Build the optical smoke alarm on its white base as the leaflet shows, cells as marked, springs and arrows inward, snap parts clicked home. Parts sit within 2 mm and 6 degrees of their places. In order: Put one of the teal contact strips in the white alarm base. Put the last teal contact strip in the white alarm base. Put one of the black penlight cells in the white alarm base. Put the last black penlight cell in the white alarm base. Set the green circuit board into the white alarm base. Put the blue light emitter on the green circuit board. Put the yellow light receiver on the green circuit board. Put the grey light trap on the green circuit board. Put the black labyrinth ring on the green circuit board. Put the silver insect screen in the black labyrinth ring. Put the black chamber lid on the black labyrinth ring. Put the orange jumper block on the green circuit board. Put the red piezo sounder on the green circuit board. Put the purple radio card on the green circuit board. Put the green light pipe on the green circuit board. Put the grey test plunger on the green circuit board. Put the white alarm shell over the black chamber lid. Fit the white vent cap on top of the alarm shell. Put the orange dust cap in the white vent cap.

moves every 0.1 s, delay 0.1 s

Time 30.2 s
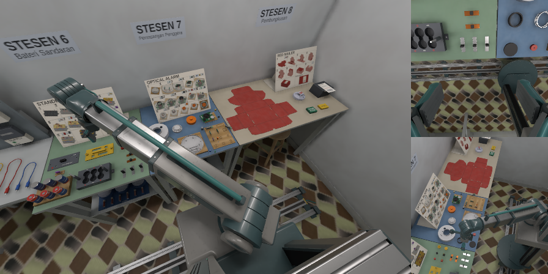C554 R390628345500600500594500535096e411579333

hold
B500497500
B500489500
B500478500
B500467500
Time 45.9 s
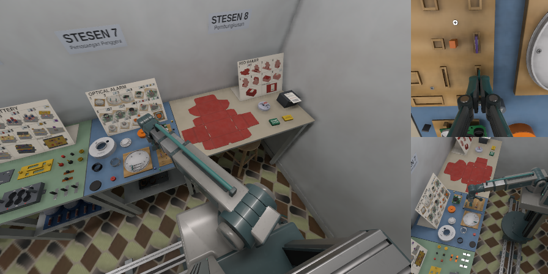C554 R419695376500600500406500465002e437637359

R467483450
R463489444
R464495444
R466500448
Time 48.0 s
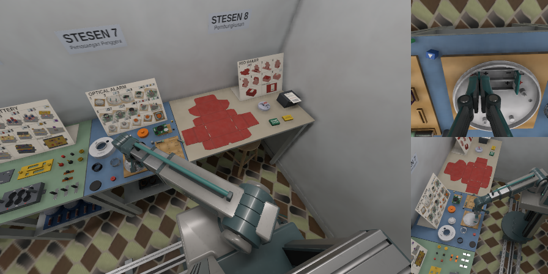C554 R400697346500600500406500465002e421637333

R500501500500500500510
R500501500500500500506
hold
hold
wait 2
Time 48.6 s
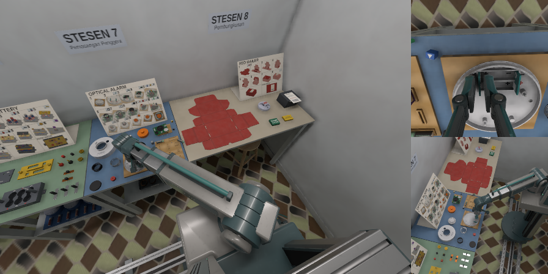C554 R400698346500600500406500465012e421638333

R500498500
R500488501500502500500
R502478504500505500500
R507474517500518500500
R514478531500531500510
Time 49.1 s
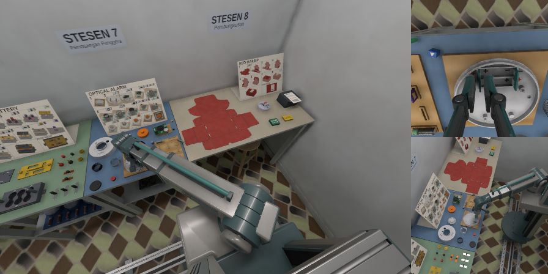C554 R400693347500600501405500468012e422633335

R518487543500543500500
R520493547500548500500
R520497548500550500500
R521498548500550500500
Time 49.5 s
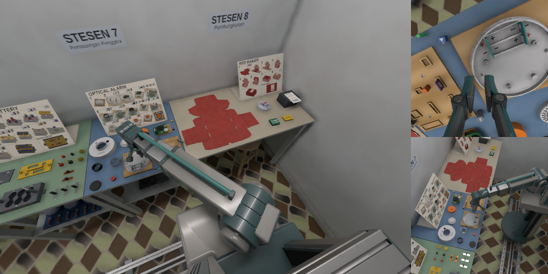C554 R406688361500600500401500516022e427630348

R521499548500550500500
R521499548500549500500
R520501548500549500500
R519504546501546500500
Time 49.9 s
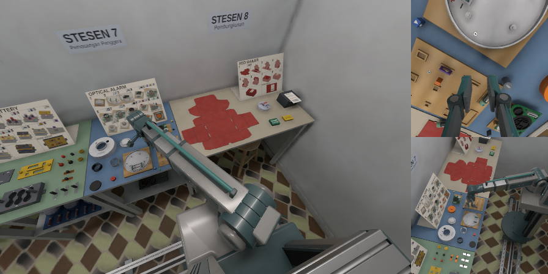C554 R413688377500600500427500568022e432630362

R516509537501538499500
R511513525501527499500
R506511514500516500500
R503507506500507500500
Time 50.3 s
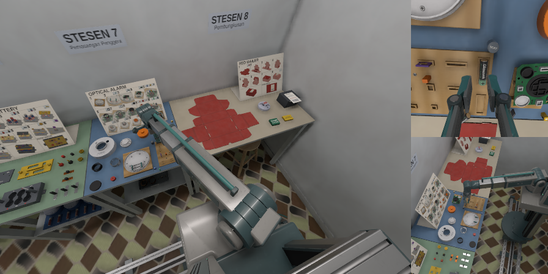C554 R418690389500600500460500591022e435632370

R501502502
hold
hold
R500508500
R499517499
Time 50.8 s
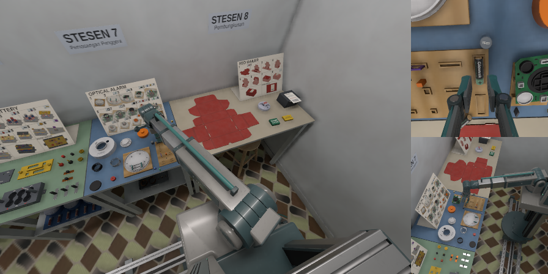C554 R419692390500600500465500594022e435634372

R499522499
R499521499
R500515500
R500509500
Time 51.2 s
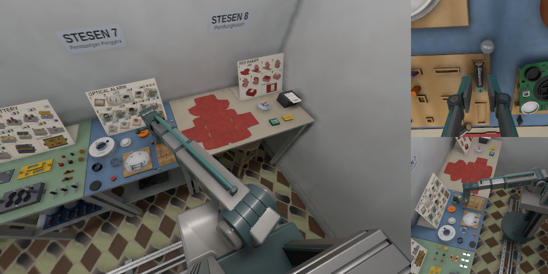C554 R418698390500600500465500594022e435638371

R500505500
hold
hold
R500500500500500500484
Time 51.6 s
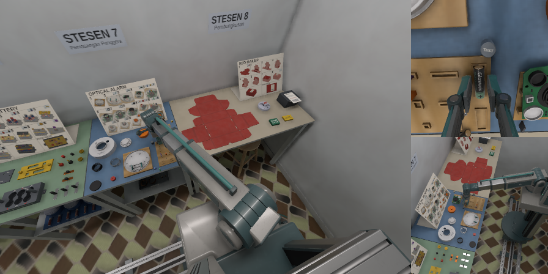C554 R418701390500600500465500594022e435640371

hold
hold
hold
hold
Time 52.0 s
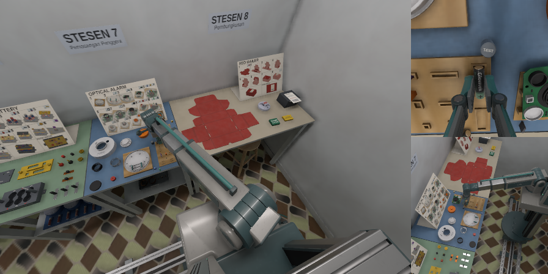C554 R418701390500600500465500594014e435641371

hold
hold
hold
R500486499
R498472495
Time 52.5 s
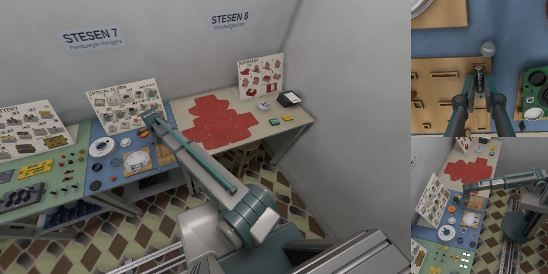C554 R418700390500600500465500594013e435640371

R489466478501500499500
R479470459501500497500
R471480443501500496500
R468486435501500496500
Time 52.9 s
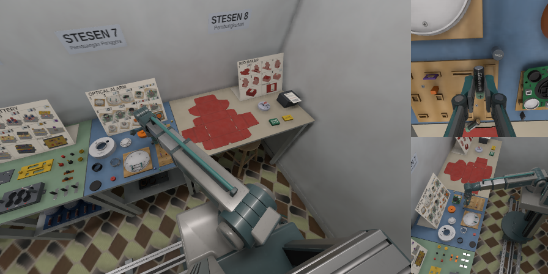C554 R413690379503600501465500594013e429631361

R467491432501500496500
R466493432501500496500
R466495434501500497500
R469498438501500497500
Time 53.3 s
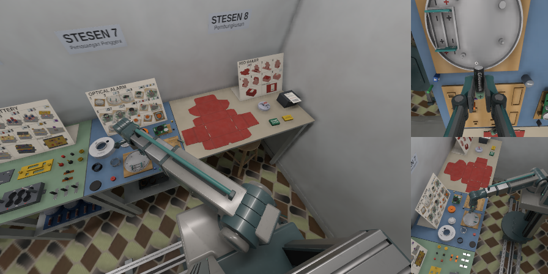C554 R401687356507600503465499594013e418629340

R476505451
R483511466500500498500
R491514483
R496513493
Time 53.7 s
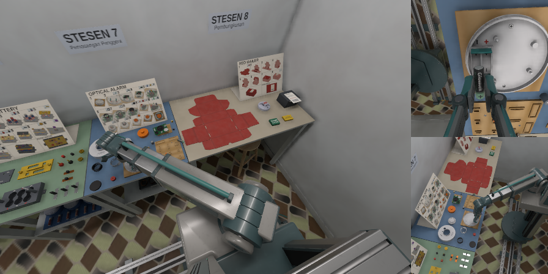C554 R395689342510599504465500594013e411631328

R499509498
hold
hold
hold
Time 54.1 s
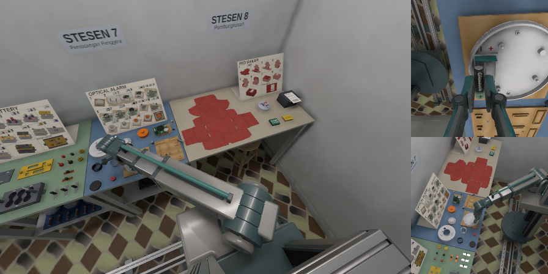C554 R394692342510599504465500594013e411633328

R500504501
R499507501
R498507500500500501500
R498504500499500502500
R499503500498500506500
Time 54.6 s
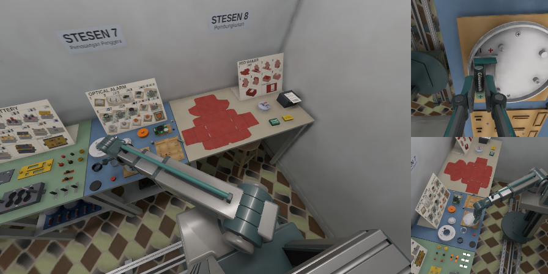C554 R394693342510599504465500594013e411634328

R501504500496500509500
R502508500497500509500
R502510501
R501510500
